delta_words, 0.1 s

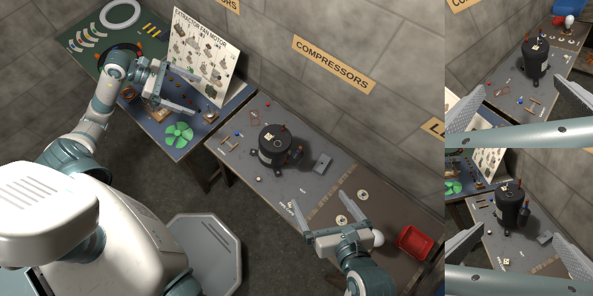R 202 759 154, -14 59 80, 98 0 17, 128. L -170 738 524, 82 56 -10, -13 0 -99, 128. Base. Camera 1068, -9 91 40, 100 10 0

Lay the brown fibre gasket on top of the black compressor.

R right 2 down 9 tipnear 2 cw 1 L right 11 down 26 near 8 cw 1 tipleft 3 B500500500
